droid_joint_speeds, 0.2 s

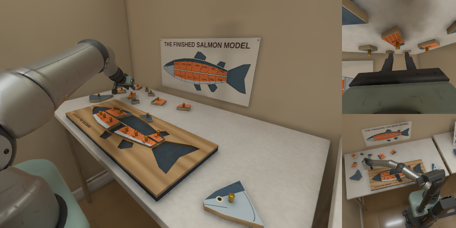R joints -38 75 30 42 -79 31 -117, 672 618 881, 68 38 -63, -49 87 0, 32. Torso joints 504. Base. Camera 108 -300 1172, 64 64 -42, 70 -71 -2

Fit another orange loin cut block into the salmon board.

[-0.03, 0.08, -0.09, 0.00, -0.06, -0.08, 0.14, 0.71, 0.000, 0.000, 0.000, 0.00]
